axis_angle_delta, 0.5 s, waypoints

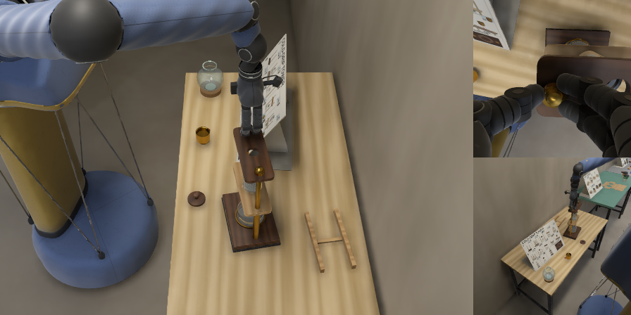R 721 -158 362, -1 0 -100, 38 -92 0, 13, tips 0 -19 177, 15 14 177, -15 18 178. Base. Camera 924 -1182 1421, -15 64 -75, 97 23 1

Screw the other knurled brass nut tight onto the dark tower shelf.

position: 0.2 -0.1 -0.1; rotation: 0.00 0.00 -1.00 36.9; gripper: 0.0; thumb: 0.0 1.2 -0.4; index: 0.0 -0.8 -0.3; middle: 0.0 -1.2 -0.5
base: 0.0 0.0 0.0
